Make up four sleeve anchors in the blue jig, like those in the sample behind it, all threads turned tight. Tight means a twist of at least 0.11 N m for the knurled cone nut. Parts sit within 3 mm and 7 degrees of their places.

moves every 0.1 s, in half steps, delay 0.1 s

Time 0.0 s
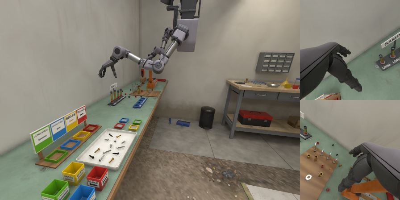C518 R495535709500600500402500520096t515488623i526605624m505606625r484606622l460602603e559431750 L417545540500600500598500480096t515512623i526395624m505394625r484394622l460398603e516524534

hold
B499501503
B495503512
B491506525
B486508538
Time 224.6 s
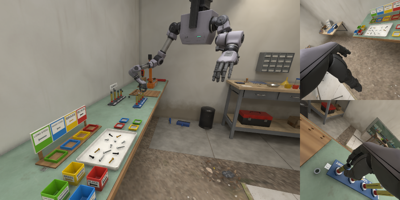C518 R482593615500600499598500480024t515527625i522566626m505566626r489540566l473538559e523515651 L591527433500600500566500575096t515512623i526395624m505394625r484394622l460398603e646506517

hold
Rt500502500i500498500m500499500
Rt500505500i499494500m500496500
Rt500506500m500495500
Rt500506500m500495500
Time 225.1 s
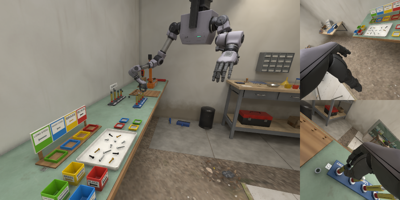C518 R483593615500600500599500484021t515529625i522564626m505565626r489540566l473538559e523515650 L591527433500600500566500575096t515512623i526395624m505394625r484394622l460398603e646506516

Rt501509497i500494498m500496498
R500500500500504500500t501512496i499492497m500496497r500500497l500500497
R501502498500510500500t501508497i500494498m500498498
R498500499500524500500t501509498i499492498m500497500r500500497
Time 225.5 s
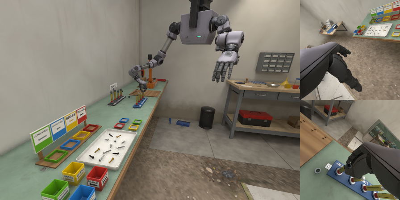C518 R483593615500600500599500483012t515533624i522561626m505560624r489540565l473538558e523515650 L591527433500600500566500575096t515512623i526395624m505394625r484394622l460398603e646506516

R498500499500542500500t502512496i499491497m500496499r500500497l500500498
R499502504501566503500t502514496i499490497m500495498l500500498
R499502504499594502500r500500497l500500498
R501500504500612500500i499492497r500501497l500501498
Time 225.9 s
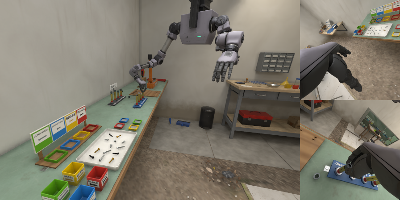C518 R482593615500600501589501454011t514533624i522560626m505559624r489540561l473538555e524514659 L591527433500600500566500575096t515512623i526395624m505394625r484394622l460398603e646506516

R501500504498618499500t503513496m500497499l500501498
R501502503497618501500t503511497i499493498r500501498l500501498
R501502503499618502500r500501498l500501498
R501502503499610502500m500497499
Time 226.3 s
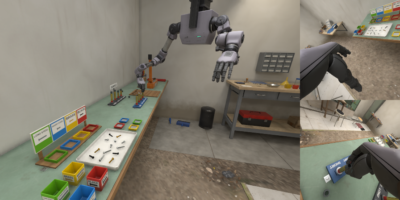C518 R482593616501600501524501403011t514533624i522560625m505559624r488541558l473539553e532510681 L591527433500600500566500575096t515512623i526395624m505394625r484394622l460398603e646506516

R504502501499604504500t503510497m500498499r500501499l500501499
R504500501499600504500t503509498i499493498m500498500r500501499l500501499
R504502499499596504500i499494498
R503502499501596503500t503508498m500498500
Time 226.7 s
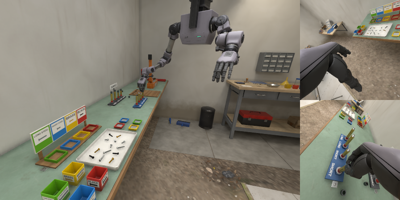C518 R482593616501600501448501414011t515533624i522560626m505559624r488543556l472540551e551513685 L591527433500600500566500575096t515512623i526395624m505394625r484394622l460398603e646506516

R503502499501598503500t502507498m500499499
R503502499501604503500t502506499i500495499r500500501l500500501
R503502499501608503500t502505499m500501500r500499502l500499502
R503502499502612501500t502506498r500499503
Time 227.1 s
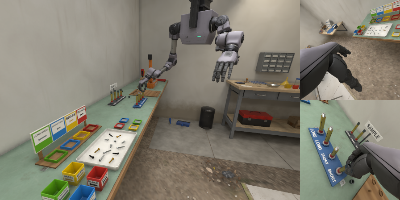C518 R483593616501600499404501472012t515533625i522560626m505559624r488543556l472540551e566519673 L591527433500600500566500575096t515512623i526395624m505394625r484394622l460398603e646506516

R503502497504616501500l500499502
R501502496504616501500t501505499m500499500r500499502
R501500496502618501500
R501500498503616499500t502508498i499494498m500498499
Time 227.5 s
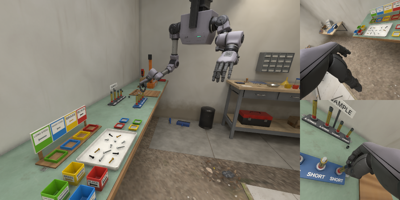C518 R483593616500600499415501553012t515533624i522560626m505560625r488542559l473539553e566524653 L591527433500600500566500575096t515512623i526395624m505394625r484394622l460398603e646506517

R501502498503616499500r500501499l500500499
R501500496503614499500t502507498i500495498m500499500
R501498498503586497500t502505498
R503500499503540497500t502506499l500500501
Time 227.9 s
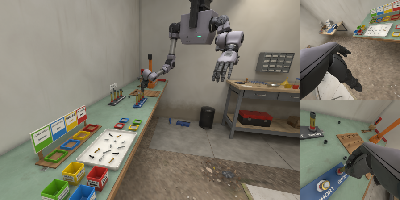C518 R483593615499600499485501599012t515533624i522560626m505560625r488542559l473539553e551524636 L591527433500600500566500575096t515512623i526395624m505394625r484394622l460398603e646506517

R502500501t502507498
Rt502510497i499494498m500498499r500500499l500501500
Rt502509497l500501499
R501500498500498500500t501504499i500497499m500499499l500500499
